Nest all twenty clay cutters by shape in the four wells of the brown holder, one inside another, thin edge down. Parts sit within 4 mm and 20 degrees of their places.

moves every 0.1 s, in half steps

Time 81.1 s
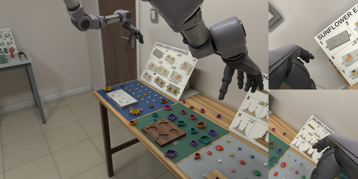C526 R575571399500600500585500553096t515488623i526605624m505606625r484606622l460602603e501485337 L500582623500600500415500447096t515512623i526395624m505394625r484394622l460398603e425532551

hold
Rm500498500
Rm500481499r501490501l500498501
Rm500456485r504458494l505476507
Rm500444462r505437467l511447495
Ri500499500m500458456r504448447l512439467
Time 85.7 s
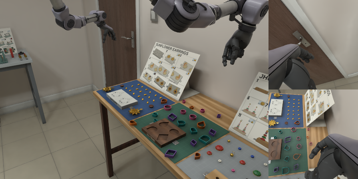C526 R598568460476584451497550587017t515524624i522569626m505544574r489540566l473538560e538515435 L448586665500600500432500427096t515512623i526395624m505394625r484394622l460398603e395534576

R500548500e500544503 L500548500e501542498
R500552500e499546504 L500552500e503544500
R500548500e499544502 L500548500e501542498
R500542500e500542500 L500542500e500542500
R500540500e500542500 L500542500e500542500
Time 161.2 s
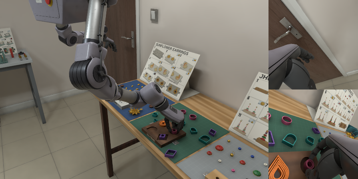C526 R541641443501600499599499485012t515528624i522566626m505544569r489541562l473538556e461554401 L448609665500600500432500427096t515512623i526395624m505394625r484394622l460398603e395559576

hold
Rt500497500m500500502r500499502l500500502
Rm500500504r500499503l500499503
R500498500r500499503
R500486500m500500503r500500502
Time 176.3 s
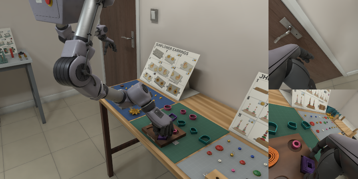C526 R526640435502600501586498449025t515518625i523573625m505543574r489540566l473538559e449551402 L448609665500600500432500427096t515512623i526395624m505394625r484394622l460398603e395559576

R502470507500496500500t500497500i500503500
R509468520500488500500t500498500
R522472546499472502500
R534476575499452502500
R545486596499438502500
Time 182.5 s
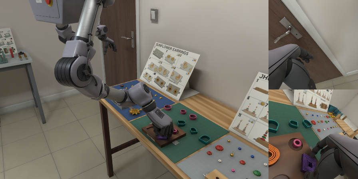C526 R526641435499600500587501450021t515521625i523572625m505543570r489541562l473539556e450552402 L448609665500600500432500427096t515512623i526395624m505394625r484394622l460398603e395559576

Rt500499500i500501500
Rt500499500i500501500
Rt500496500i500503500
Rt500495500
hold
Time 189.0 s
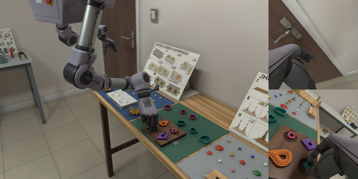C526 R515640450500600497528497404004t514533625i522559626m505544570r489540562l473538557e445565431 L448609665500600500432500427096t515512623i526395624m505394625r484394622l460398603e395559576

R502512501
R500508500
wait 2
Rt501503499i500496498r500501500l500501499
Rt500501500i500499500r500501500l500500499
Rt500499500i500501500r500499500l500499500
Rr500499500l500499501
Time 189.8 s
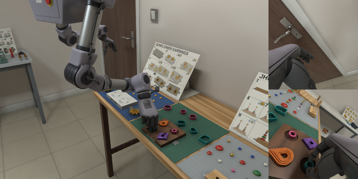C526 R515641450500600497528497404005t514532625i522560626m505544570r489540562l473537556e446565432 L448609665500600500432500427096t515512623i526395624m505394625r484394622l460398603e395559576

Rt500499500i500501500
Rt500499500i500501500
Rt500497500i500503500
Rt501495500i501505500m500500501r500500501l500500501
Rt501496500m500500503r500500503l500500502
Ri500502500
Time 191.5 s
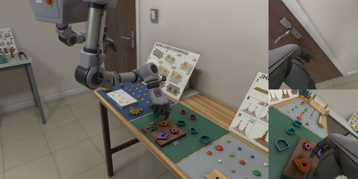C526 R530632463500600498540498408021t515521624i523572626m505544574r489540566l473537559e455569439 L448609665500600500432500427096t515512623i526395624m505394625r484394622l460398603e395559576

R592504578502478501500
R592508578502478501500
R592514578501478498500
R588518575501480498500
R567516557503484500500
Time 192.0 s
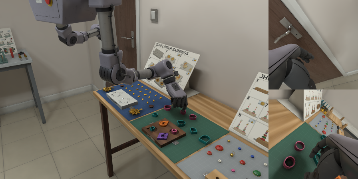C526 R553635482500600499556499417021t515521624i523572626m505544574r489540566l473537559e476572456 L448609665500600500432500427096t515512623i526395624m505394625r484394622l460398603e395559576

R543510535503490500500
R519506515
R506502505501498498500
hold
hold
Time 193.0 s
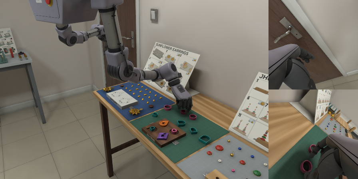C526 R561641488500600500561500421021t515521624i523572626m505544574r489540566l473537559e482572461 L448609665500600500432500427096t515512623i526395624m505394625r484394622l460398603e395559576

R500516503
R500510500t500502500i500498500
Rt500505500i499494500
Rt500505500
Rt500505500i499494500
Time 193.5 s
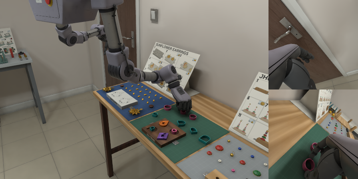C526 R561644488500600500561500421016t515525624i522567626m505544574r489540566l473537559e482572462 L448609665500600500432500427096t515512623i526395624m505394625r484394622l460398603e395559576

Rt500501500
Rt501503499i500495498m500500499r500500499l500501499
R500498500i500496498m500500498r500501498l500501498
R500484500t501506499i500495499m500500497r500500497
R498468499m500500497r500500497l500500498
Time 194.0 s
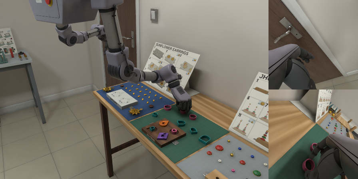C526 R561642489500600500561500421015t515525624i522566625m505544572r489540564l473538558e482572461 L448609665500600500432500427096t515512623i526395624m505394625r484394622l460398603e395559576

R493462486
R485464467
R471470435
R457476408
R446484389
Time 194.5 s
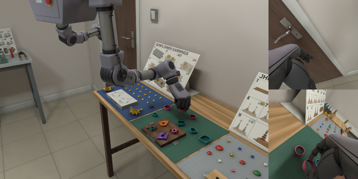C526 R556634479500600500561500421014t515526624i522566626m505544570r489540562l473538556e474572447 L448609665500600500432500427096t515512623i526395624m505394625r484394622l460398603e395559576

R448492387
R449498389
R451500393
R460502413
R474502443
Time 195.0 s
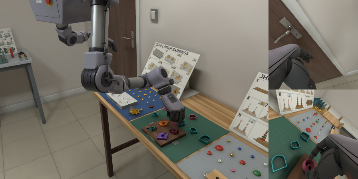C526 R541633447500600500561500421014t515526624i522566626m505544570r489540562l473538556e464564418 L448609665500600500432500427096t515512623i526395624m505394625r484394622l460398603e395559576

R489500476
R495500493499500502500
hold
hold
R501512498498500499500
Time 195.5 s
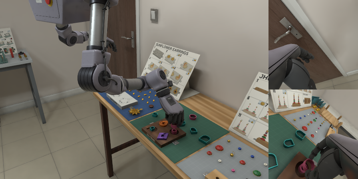C526 R540633444500600500561500421014t515526624i522566626m505544570r489540562l473538556e463562414 L448609665500600500432500427096t515512623i526395624m505394625r484394622l460398603e395559576

R501522498
R500522500500500497500
R500518500
R500514500
R500514500
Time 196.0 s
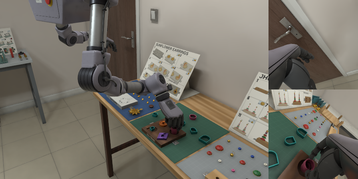C526 R540638443501600499561499421014t515526624i522566626m505544570r489540562l473538556e462563416 L448609665500600500432500427096t515512623i526395624m505394625r484394622l460398603e395559576

R500514500
R500514500
R500512500
R500508503
hold
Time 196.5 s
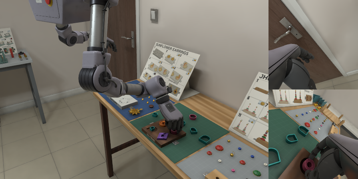C526 R540641444501600499561499421014t515526624i522566626m505544570r489540562l473538556e463564418 L448609665500600500432500427096t515512623i526395624m505394625r484394622l460398603e395559576

R500502500
hold
hold
Rt500503500i500496499m500500499r500501500l500500499
Rt500501500i500499500m500500499r500501500l500500499
Rt500499500i500501500m500500501r500499500l500500501
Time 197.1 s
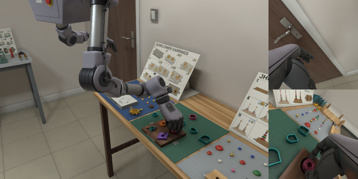C526 R540641444501600499561499421015t515525625i522566626m505544569r489541562l473538556e463564418 L448609665500600500432500427096t515512623i526395624m505394625r484394622l460398603e395559576

Rm500500501r500499500l500500501
Rt500499500i500501500
Rt500498500i500501500
Rt500496500i500503500
Rt500493500i501505500
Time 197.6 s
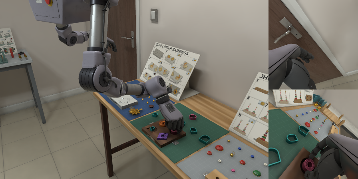C526 R540641444501600499561499421017t515524624i522568626m505544570r489540562l473538557e463564418 L448609665500600500432500427096t515512623i526395624m505394625r484394622l460398603e395559576

Rt500493500
R500500500i500502500
R500498500t500496500
R500486500t500498500
R502474501i500502500m500500501r500500502l500500501
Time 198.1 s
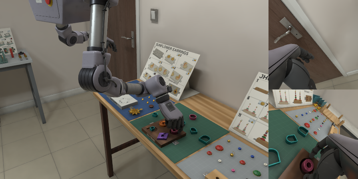C526 R540640444501600499561499421026t515517624i523572626m505544570r489540562l473538557e462564418 L448609665500600500432500427096t515512623i526395624m505394625r484394622l460398603e395559576

R510470510500498500500i500503499m500500503r500500503l500500502
R521470522500494500500t500501500
R546474545500488500500r500500502
R565480566499484502500m500500501l500500501
R576490578500480503500t500501500m500500501
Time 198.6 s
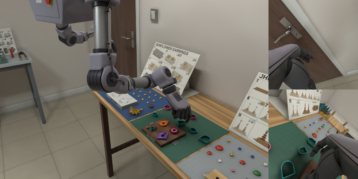C526 R549633453501600499567499426027t515517624i523575625m505544573r489540565l473538559e469567422 L448609665500600500432500427096t515512623i526395624m505394625r484394622l460398603e395559576

R576502581502480501500
R576514578500480500500
R576518578500480500500
R560516562500484500500
R538514539501490498500
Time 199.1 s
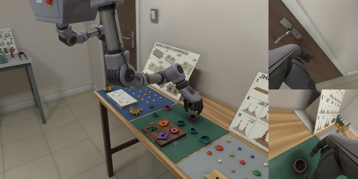C526 R570636474500600499580500440026t515518624i523575625m505544574r489540565l473538559e483571441 L448609665500600500432500427096t515512623i526395624m505394625r484394622l460398603e395559576

R516510518
R503502505500498500500
hold
hold
R501514498
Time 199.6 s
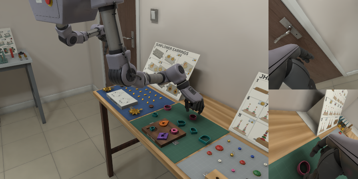C526 R571637475500600500581500441026t515518624i523575625m505544574r489540565l473538559e485571444 L448609665500600500432500427096t515512623i526395624m505394625r484394622l460398603e395559576

R500528500503500500500
R500530500
R500524500
R500516500
R498510499
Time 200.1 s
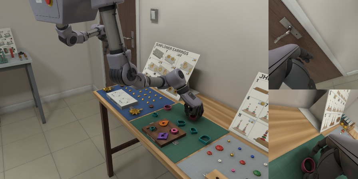C526 R571643475500600501581500441026t515518624i523575625m505544574r489540565l473538559e485571446 L448609665500600500432500427096t515512623i526395624m505394625r484394622l460398603e395559576

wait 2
Rt500501500i500499500
R500500500t500505500i500496500
hold
Rt500504500i500496500
Rt500504500i500496500
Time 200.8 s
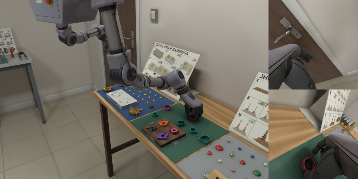C526 R571644475500600501581500441019t515523624i523571625m505544574r489540565l473538559e485571446 L448609665500600500432500427096t515512623i526395624m505394625r484394622l460398603e395559576

Rt500504500i500496500
Rt500501500i500499500
Rt501502499i500498499m500500499r500501499l500500499
R500498500m500500497r500501498l500500498
R500484500t501504499i500496499r500500497
R498468499t500504500m500500497r500500497l500500498
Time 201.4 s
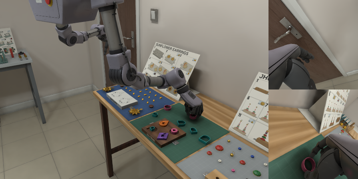C526 R571641475500600501581500441018t515523624i523570625m505544571r489540563l473538558e485571445 L448609665500600500432500427096t515512623i526395624m505394625r484394622l460398603e395559576

R490462490
R479464478l500500498
R457470455m500500499
R437476435
R424484422
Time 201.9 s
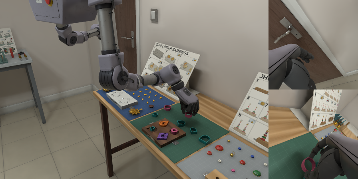C526 R560633464500600501581500441018t515524625i523570625m505544569r489540562l473538555e477570432 L448609665500600500432500427096t515512623i526395624m505394625r484394622l460398603e395559576

R422492418
R424500419
R426502424
R442502442
R462502461
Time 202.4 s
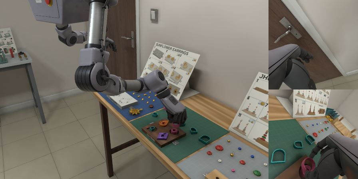C526 R541633445500600501581500441018t515524625i523570625m505544569r489540562l473538555e462560410 L448609665500600500432500427096t515512623i526395624m505394625r484394622l460398603e395559576

R484502482
hold
R500500500497500500500
hold
hold
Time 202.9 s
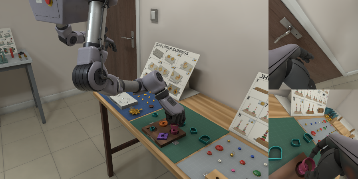C526 R540633444500600500581500441018t515524625i523570625m505544569r489540562l473538555e460558408 L448609665500600500432500427096t515512623i526395624m505394625r484394622l460398603e395559576

R500510500502500501500
R501520498
R501522498502500501500
R500518500
R500514500
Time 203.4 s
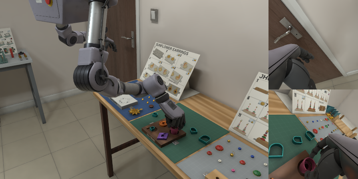C526 R540637443499600501581501441018t515524625i523570625m505544569r489540562l473538555e461559409 L448609665500600500432500427096t515512623i526395624m505394625r484394622l460398603e395559576

R500514500
R500514500
R497514500
R499512502
R500510500
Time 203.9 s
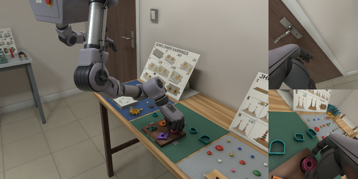C526 R540641444499600501581501441018t515524625i523570625m505544569r489540562l473538555e461560411 L448609665500600500432500427096t515512623i526395624m505394625r484394622l460398603e395559576

hold
hold
hold
Rt500502500i500498500
Rt500500499i500499500
Rt500499500i500501500
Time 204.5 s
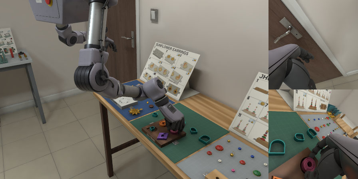C526 R540641444499600501581501441019t515523624i523570625m505544569r489540562l473538555e461560411 L448609665500600500432500427096t515512623i526395624m505394625r484394622l460398603e395559576

hold
Rt500499500i500502500
Rt500499500
Rt500497500i500503500
Rt500497500i500502500m500500502r500500502l500500502
Rm500500503r500500503l500500503
